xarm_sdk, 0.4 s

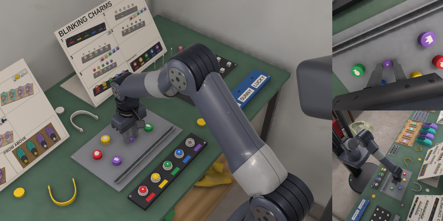R 601 -72 823, -1 0 -100, 9 100 0, 28. Base. Camera -52 570 1874, 43 -55 -71, -79 -62 0
arm.set_servo_cartesian([601.4, -72.3, 822.8, 179.9, -0.7, 174.9])
arm.set_gripper_position(220)
base.move(0.0, 0.0, 0.0)

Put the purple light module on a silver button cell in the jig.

arm.set_servo_cartesian([600.8, -72.5, 820.7, 179.9, -0.6, 174.9])
arm.set_gripper_position(127)
base.move(0.0, -0.3, 0.0)
